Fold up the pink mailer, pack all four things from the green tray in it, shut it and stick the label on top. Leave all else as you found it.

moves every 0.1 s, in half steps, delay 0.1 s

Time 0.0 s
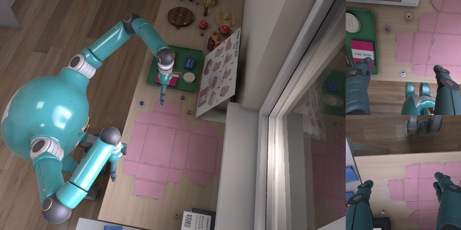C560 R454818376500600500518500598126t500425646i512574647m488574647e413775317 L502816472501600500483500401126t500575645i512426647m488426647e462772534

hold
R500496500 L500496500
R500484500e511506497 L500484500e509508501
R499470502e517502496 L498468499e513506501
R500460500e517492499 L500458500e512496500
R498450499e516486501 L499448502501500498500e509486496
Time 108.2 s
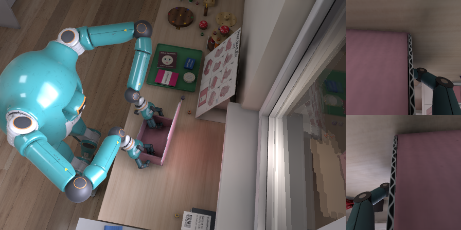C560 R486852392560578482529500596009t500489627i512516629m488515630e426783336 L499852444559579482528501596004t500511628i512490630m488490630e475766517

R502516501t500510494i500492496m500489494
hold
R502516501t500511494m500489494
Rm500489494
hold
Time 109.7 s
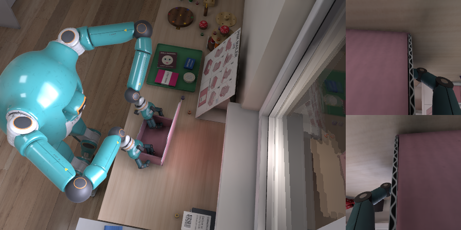C560 R486852391560578482529500596007t500490627i512515629m488515631e426783336 L499852444559579482528501596004t500511628i512490630m488490630e475766517

R501514498
hold
R500516500
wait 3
R500518500i500493497m500488493
R501520498
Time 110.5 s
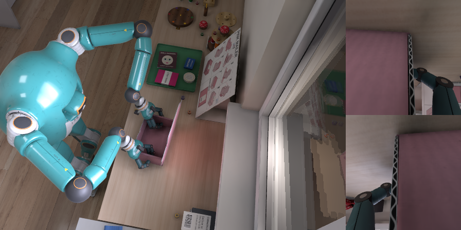C560 R486852391560578482529500596007t500490627i512515629m488514631e426783336 L499852444558579483528501596004t500511628i512490630m488490630e475766517

R500522500i500492496m500489494
R500524500
R500526500
R500528500
R500530500
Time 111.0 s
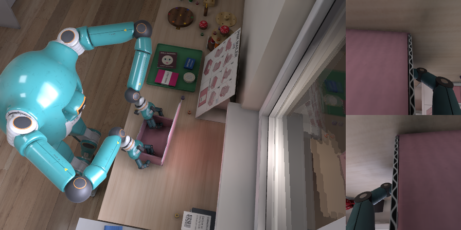C560 R486853391560578482529500596005t500491626i512513629m488513630e426783336 L499852444558579483528501596004t500511629i512490630m488490630e475766516

hold
hold
Rt500507497i500496498m500492496
R501530503t500506497i500497498m500493496
R501532503t500506498m500494497
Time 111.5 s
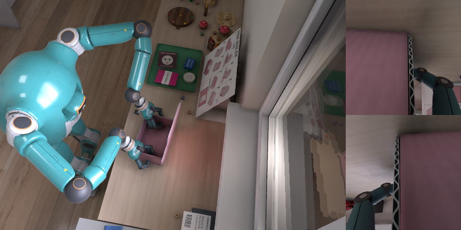C560 R486853391560578483528500596005t500491626i512513629m488513630e426783336 L499852444558579483528501596004t500511629i512490630m488490630e475766517

Rt500505498i500498499
R502534501m500495497
Rt500505498i500499499
R502534501
Rt500505498
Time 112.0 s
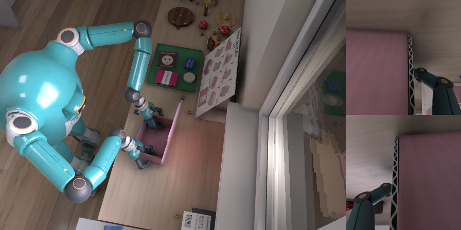C560 R486853392560579483528499596005t500490627i512513629m488512630e426784336 L499852444558579483528501596004t500511629i512490630m488490630e475766517

R500534500m500496498
hold
hold
Rt500504499
hold
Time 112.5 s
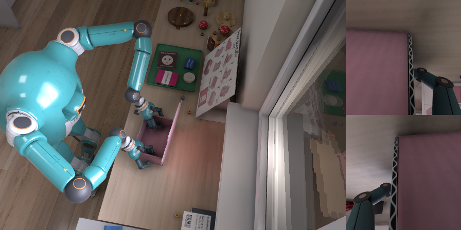C560 R486853392559579483528499596006t500490627i512513628m488512630e426784336 L499852444558579483528501596004t500511629i512490630m488490630e475766517

R500534500
R501536498
R499536497
R500538496
hold
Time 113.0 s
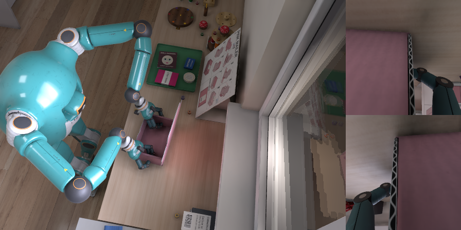C560 R486853392559579483528499596006t500490627i512513628m488512630e426784336 L499852444558579483528501596004t500511629i512490630m488490630e475766517

R499540494
Rt500506498i500498500m500495498
hold
hold
hold
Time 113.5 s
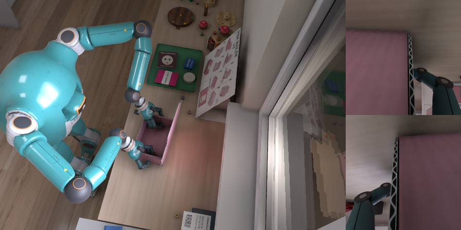C560 R486854392559579483528499596005t500490627i512513629m488512630e426784336 L499852444558579483528501596004t500511629i512490630m488490630e475766516

hold
hold
R500536496t500504498i500499499m500496498 L501520506t500495497i500504498m500504498
R500532496t500501500i500499500m500499500 L501516506t500498499i500502499m500502499
R500528496t500499500i500501500m500501500 L501512506t500501500i500499500m500499500
R500524496t500498500i500502500m500502500 L501508506t500502500i500498500m500498500
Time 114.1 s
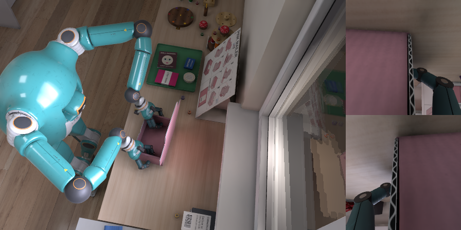C560 R486853392559579483528499596006t500490627i512513629m488513630e426784336 L499852444558579483528501596005t500512629i512489630m488489630e475766517

R499522494t500497500i500504500m500503500 L501506506t500504500i500497500m500497500
R499518494t500496501i500505500m500504500 L501504503t500505501i500496500m500496500
R500516496t500489501i500508501m500508500 L501502503t500510501i500489500m500489500
R500510496t500490501 L501496503m500491500
R498494499498500499500t500492501 L501482503500500500500i500493500
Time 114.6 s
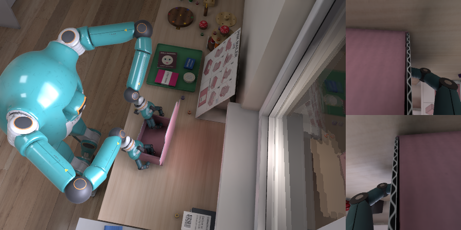C560 R486853391560578483528500596023t500480628i512521629m488520630e426784336 L499851445560578483528500596025t500521630i512480630m488480630e475766517

R497468501500500504500i500502501e501472498 L503460499503500507500t500503500
R498426503503500511500e499440497 L504426500505500515500
R493396503506500520500i500501501e493422493 L507402504506500520500
R485390490510500530500e480418487 L508404521505492527500
R473404471510500537500 L509426541504482531500
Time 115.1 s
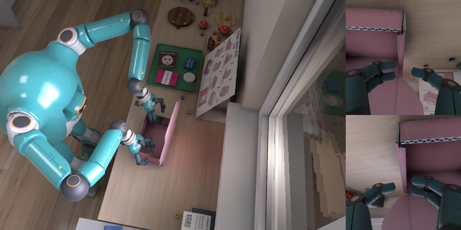C560 R485835391550585485529500596029t500476629i512523630m488522630e425772335 L500833446551585486527500596030t500524630i512477630m488477630e472754521

R459422446513498544500 L512454564500472533500
R449446428515498547500 L513480584499462535500e478486554
R454464433513500539500 L514494598499456535500
R469480455509500527500 L513500600499454532500
R484496476504500517500 L511510606497450527500
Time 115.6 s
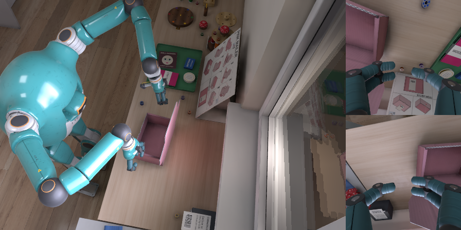C560 R473818377518598495529500596029t500476629i512523631m488522630e413759326 L502823467525597497495505600030t500524630i512477630m488477630e465746535

L509512610498448522500
L506516610498446518500e467508557
L505520609497444512500e462506556
L504522606497444508500
R500500500 L503524604498444506500
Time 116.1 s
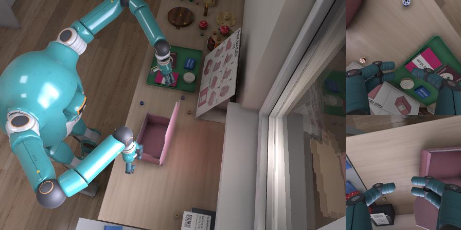C560 R472818375513599496529500596029t500476629i512523631m488522630e411759325 L504827496509600501447505584030t500524630i512477630m488477630e456749552

L502528605498442506500
L502526605498442503500
L502524605498442503500
L503524604498444503500
L503524601498446503500
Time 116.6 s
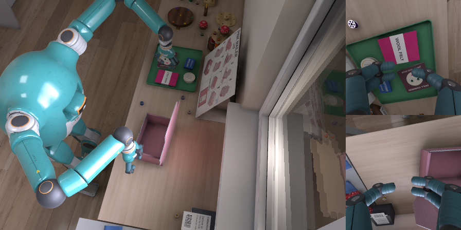C560 R472818375513599496529500596029t500476629i512523631m488522630e411759325 L504834528504600501408503539030t500524630i512477630m488477630e443754567

L502522598498450503500e473504521
L500518578500460504500
L502512553501472503500
L500508526500486500500
L499504509500496500500
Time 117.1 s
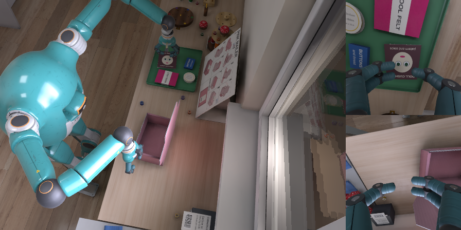C560 R472818375513599496529500596029t500476629i512523631m488522630e411759325 L504838546501600500400501509030t500524630i512477630m488477630e439755570

hold
hold
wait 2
R498500499 L501498498
R498498499
hold
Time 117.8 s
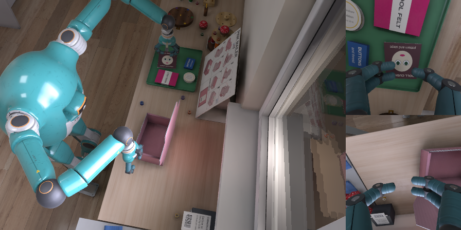C560 R471818375513599496529500596029t500476629i512523631m488522630e411759325 L504838546501600500400501508030t500524630i512477630m488477630e438755570

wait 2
Lt500502502i500498502m500498502
Lt500509509i500488511m500487511
Lt500530517i500469517m500469517
Lt500541514i500461514m500461514
Lt500539506i500466506m500466506
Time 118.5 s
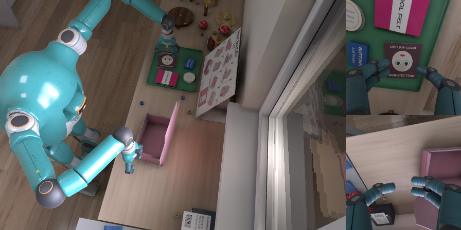C560 R471818375513599496529500596029t500476629i512523631m488522630e411759325 L504838546501600500400501508068t500542643i512457645m488457645e438755570

Lt500523500
Lt500512499i500488499m500488499
Lt500505499
Li500496499
Rt500498503i500502502m500503503
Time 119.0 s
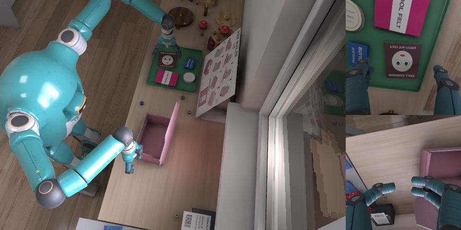C560 R471818375513599496529500596029t500476629i512523631m488522630e411759325 L504838546501600500400501508126t500575646i512426647m488427647e438755570

Rt500490510i500513511m500513511
Rt500469517i500531516m500532517
Rt500459514i500539514m500539514
Rt500461506i500534506m500534506
Rt500477500
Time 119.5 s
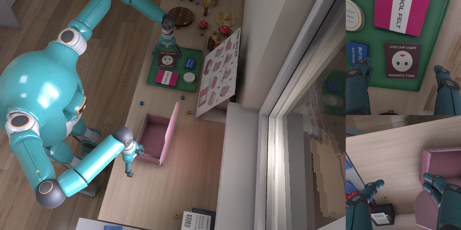C560 R471818375513599496529500596098t500442647i512557648m488557648e411759325 L504838546501600500400501508126t500576645i512426646m488426647e438755570

Rt500489498i500512498m500512498
Rt500496499m500507499
Ri500504499
Rt500511500i500491500m500491500 L502506504t500494500i500505500m500505500
Rt500513500i500488500m500488500 L505516508
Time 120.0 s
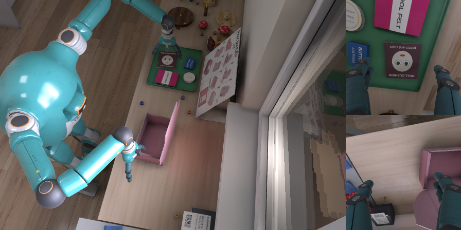C560 R471818375513599496529500596126t500425646i512573646m488574647e411759325 L504838546501600500400501508126t500575645i512426646m488426647e438755570

Rt500512500i500488500m500489500 L506528513t500495500i500505500
Rt500508499i500489499m500490499 L507534516t500499500i500501500m500499499
Rt500506500i500489500m500489500 L506536513500498500500t500495502i500504501m500503501
Rt500505500i500488500m500489500 L503536507t500499500i500501500m500502500
Rt500506500i500487500m500488500 L501532503t500497501i500504501m500503501
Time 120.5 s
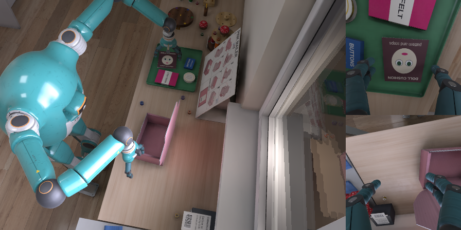C560 R471818375513599496529500596095t500442646i512554646m488554647e411759325 L506846549500600500400500507119t500568646i512433647m488432647e441757569

Rt500507500i500488500m500489500 L500530500t500501499i500500499m500500499
Rt500508500i500488500m500489500 L500522500t500497500i500503500m500502500
Rt500508500i500488500m500488500 L500510500t500502499i500499499m500498499
Rt500508500i500488500m500488500 Lt500501500i500498500m500499500
Rt500509500i500488500m500488500 Lt500501500
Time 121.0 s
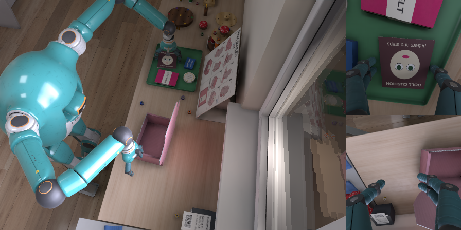C560 R471818375513599496529500596064t500454646i512534647m488536647e411759325 L506851549501600500400501507117t500568646i512434646m488433647e443758568

Rt500509500i500495500m500489500 Lt500501500
Rt500511500i500495500m500495500
Rt500512500m500496500 Lt500501499
R501498503t500505500i500499500 Lm500500499
Rt500505499i500494499m500493499
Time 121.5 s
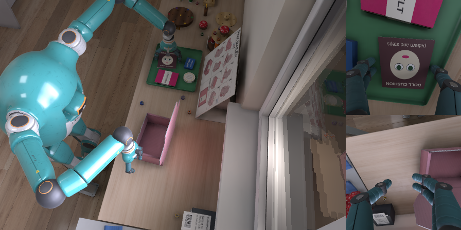C560 R471818375513599496529500596041t500468646i512526647m488526647e411759325 L506851549501600500400501507119t500568645i512432647m488433647e443758569

Rt500504500i500499500m500499500
Rt500506499i500496499m500496499
Rt500512497i500493498m500494498
Rt500502500i500502500m500502500 Lt500495501i500504500m500506501
L499500502t500494501i500505500m500507501
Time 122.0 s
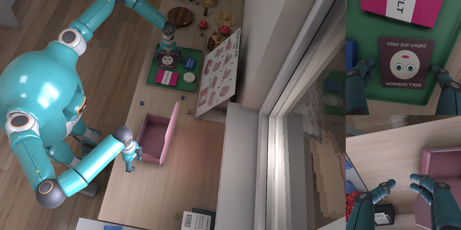C560 R471818375513599496529500596026t500477644i512521645m488520645e411759325 L506851549501600500400501507119t500569645i512432647m488433646e442758569

L499496502
Ri500502501 L500496500i500506500m500506500
Rt500499500 L498496499t500498500i500505500m500505500
L500496500t500498500i500505500m500505500
Lt500498500i500506500m500505500
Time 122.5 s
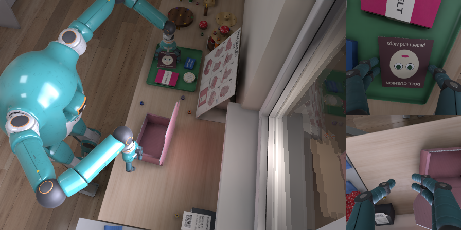C560 R471818375513599496529500596034t500474645i512525647m488525646e411759325 L506850549501600500400501507105t500563646i512440646m488442646e442758569

Lt500497500i500506500m500505500
Lt500496500i500506500m500501500
Lt500501500i500501500
L498500499t500495501i500504501m500505501
Lt500494501i500505501m500506501
L500500500t500492501i500506501m500507501
L500500500m500506500
L500500500i500506500
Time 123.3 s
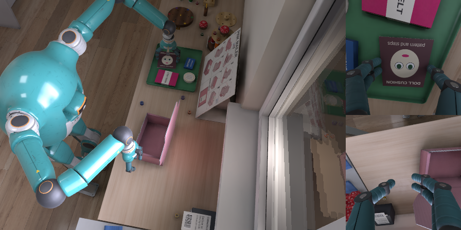C560 R471818375513599496529500596035t500474645i512525647m488525646e411759325 L506850549501600500400501507097t500560646i512446647m488446647e442758569

Lm500505500
Lt500494500i500506500m500505500
Lt500493500i500506500m500506500
Lt500492500i500507500m500507500
Lt500492500i500508500m500508500
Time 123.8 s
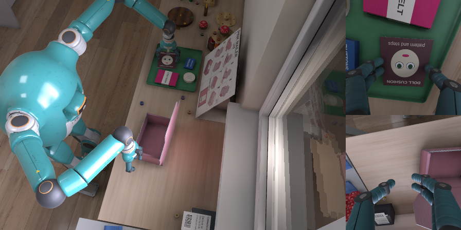C560 R471818375513599496529500596035t500474645i512525647m488525646e411759325 L506849549501600500400501507086t500554646i512450646m488451646e442758569

L499502502t500491500i500509500m500509500
Lt500491500m500509500
Lt500490500i500509500
L497500501t500489500i500510500m500510500
L497494501t500488500
L500480500t500487500i500510500m500511500
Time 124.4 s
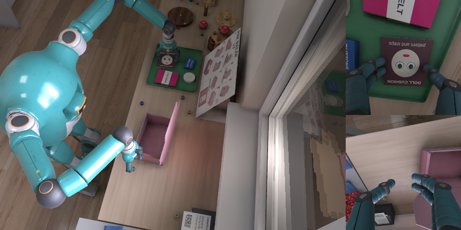C560 R471818375513599496529500596035t500474645i512525647m488525646e411759325 L506849549501600500400501507080t500551646i512454647m488454647e442758569

L503466499
L501460498
L500462500
L500476500
L500492500
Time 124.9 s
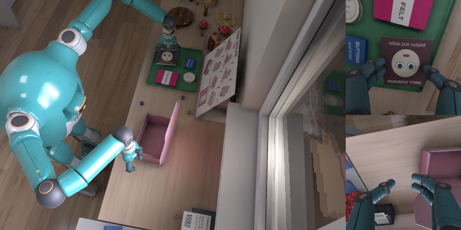C560 R471818375513599496529500596035t500474645i512525647m488525646e411759325 L506840549501600500400501507080t500551646i512454647m488454647e439756570

hold
hold
L502486485500512500500
L505472465500524500500
L508460442500538500500e514486485
L506456426500548500500e520482480
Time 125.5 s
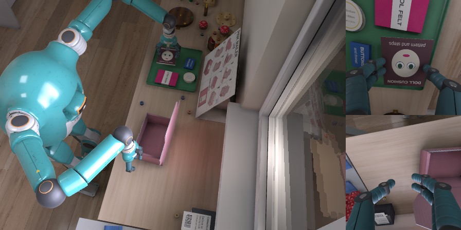C560 R471818375513599496529500596035t500474645i512525647m488525646e411759325 L507837546501600500401501516080t500551646i512454647m488454647e440755570

L503464417500554500500
L496480412500558500500
L493490413499558502500
L492494412499558502500
L492496412500560500500
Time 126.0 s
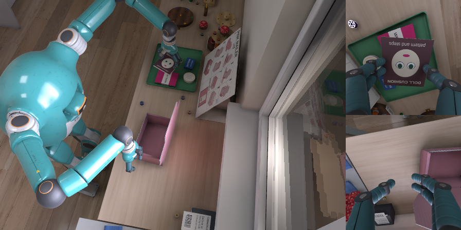C560 R471818375513599496529500596035t500474645i512525647m488525646e411759325 L507829524501600500421501562080t500551646i512454647m488454647e446752564

L490496411500562500500e537492460
L492496412499562502500e537490457
L492496412499560502500e534492457
L492496412498560499500e535498456
L492494412498558499500e534494450
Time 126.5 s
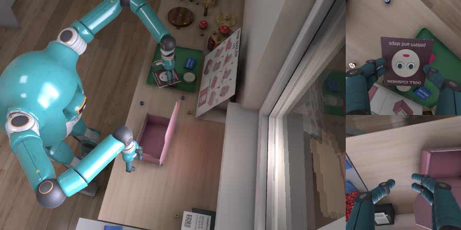C560 R471818375513599496529500596035t500474645i512525647m488525646e411759325 L504828500500600500467500595080t500551646i512454647m488454647e456751553

L492496412500556500500
L489496405500556500500
L484498393499546502500
L480498381499534502500
L476498374498520499500e535498404
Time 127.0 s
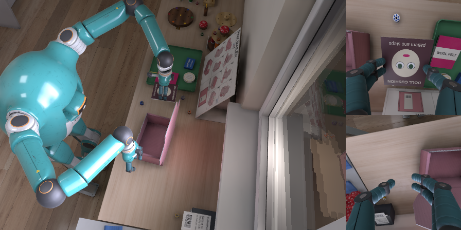C560 R471818375513599496529500596035t500474645i512525647m488525646e411759325 L501827474501600500518500598080t500551646i512454647m488454647e466750537

L472498371498508499500e527494397
L471500373e520496392
L471500370
L471504378
L475504382
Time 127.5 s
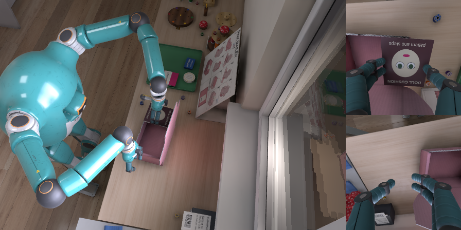C560 R471818375513599496529500596035t500474645i512525647m488525646e411759325 L494827440501600500527500596080t500551646i512454647m488454647e473751508

L479524409e497520411
L487546438
L496564469
L501576491
L503564499
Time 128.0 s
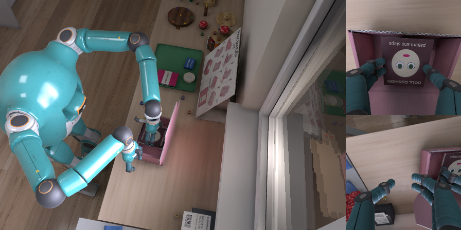C560 R471818375513599496529500596035t500474645i512525647m488525646e411759325 L490836418501600500527500596080t500551646i512454647m488454647e473758488

L502548501
L500536500e502516489
L500530500
L500516500
hold
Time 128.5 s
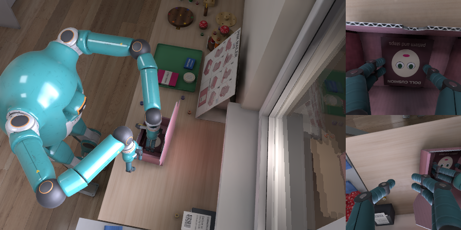C560 R471818375513599496529500596035t500474645i512525647m488525646e411759325 L490849418501600500527500596080t500551646i512454647m488454647e474765486

hold
L500500500500500500500
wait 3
Lt500487500
L500502500t500493501i500504501m500504501
L502504501502500501500t500507502i500492502m500492502
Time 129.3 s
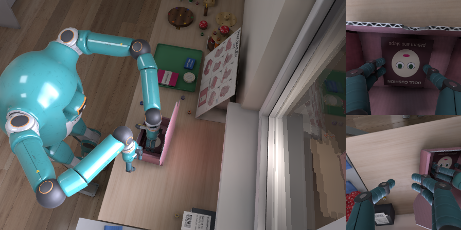C560 R471818375513599496529500596035t500474645i512525647m488525646e411759325 L490849418501600499527500596080t500552646i512454647m488454647e474765486

Lt500517501i500477501m500477501
Lt500523499i500477500m500477500
Lt500519497i500480498m500480498
L500502500i500490498m500490498
Li500495499
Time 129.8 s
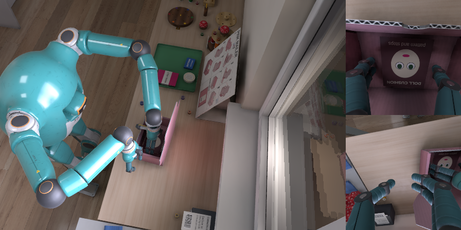C560 R471818375513599496529500596035t500474645i512525647m488525646e411759325 L491850418501600500527500596126t500573646i512430648m488430648e474765486

Lt500501500m500498499
Lt500499500
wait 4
L500498500
L500496500
L500494500
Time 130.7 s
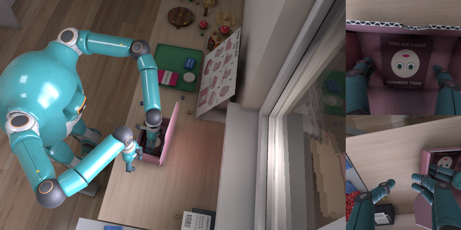C560 R471818375513599496529500596035t500474645i512525647m488525646e411759325 L490849418501600500527500596126t500574645i512426647m488427646e474765486

L500480500
L499462502
L498438503
L499420509500498500500e494452520
L505426529500494500500e495448535
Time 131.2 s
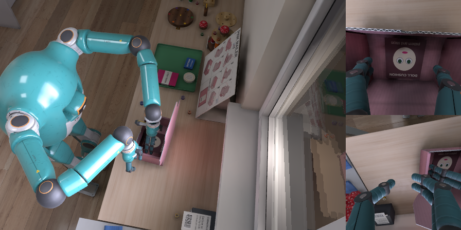C560 R471818375513599496529500596035t500474645i512525647m488525646e411759325 L490836419501600500527500596126t500574645i512427647m488427646e473758489

L510448556500488500500
L518474587500482500500
L525488610500476500500
L528498624502472501500e494488607
R500500500 L529500627502472501500e486488605
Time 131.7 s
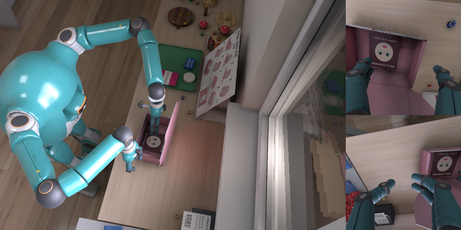C560 R471818375513599496529500596035t500474645i512525647m488525646e411759325 L494829440501600499512500599126t500574645i512426647m488426646e473752506

L527498626502472501500e478488602
L525500625502468501500e473496599
L523504618500460500500e471498588
L519510609500452500500e469498575
L511514595502446501500
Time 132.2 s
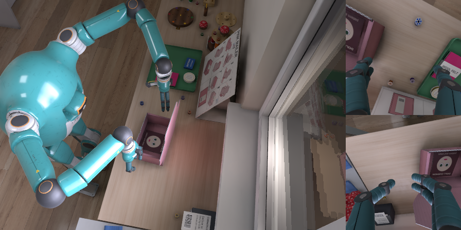C560 R471818375513599496529500596035t500474645i512525647m488525646e411759325 L501830473501600499479501598126t500574645i512426647m488427646e467749533

L508512581502444501500
L506516577502442501500
L507516575501440498500
L505516574501442498500
L505514574500442500500
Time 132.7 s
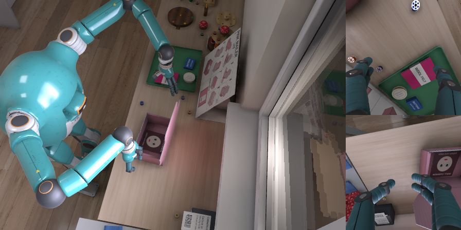C560 R471818375513599496529500596035t500474645i512525647m488525646e411759325 L503834497501600500428501569126t500574645i512426647m488427646e458751551

L505514574500442500500e470500536
L505516574500444500500
L504512564500452500500
L504510550500464500500
L502506530502478501500
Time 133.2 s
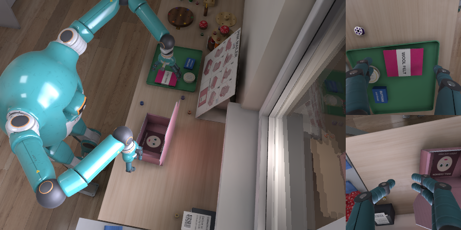C560 R471818375513599496529500596035t500474645i512525647m488525646e411759325 L504837514501600499405501531126t500574645i512427647m488427646e452752559

hold
hold
hold
L500520500
L501540503500498500500
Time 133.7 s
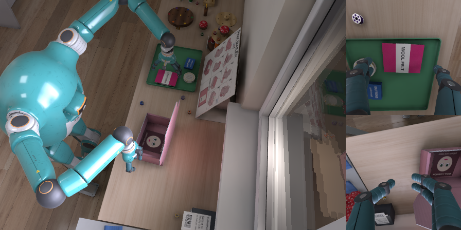C560 R471818375513599496529500596035t500474645i512525647m488525646e411759325 L504838516500600500403500525126t500574645i512426647m488426646e450753560

L501548503
L500546500
L500540500
L500532500
L500518500
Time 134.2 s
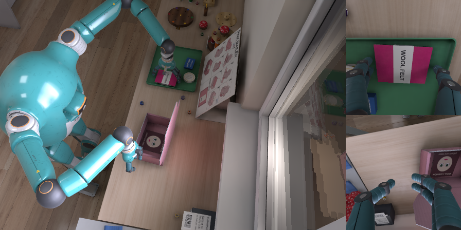C560 R471818375513599496529500596035t500474645i512525647m488525646e411759325 L505850516500600500403500524126t500574645i512427647m488427646e454757558

Le502496497
L499504502500500500500m500501500
Li500501500
hold
L499506502t500500501m500501501
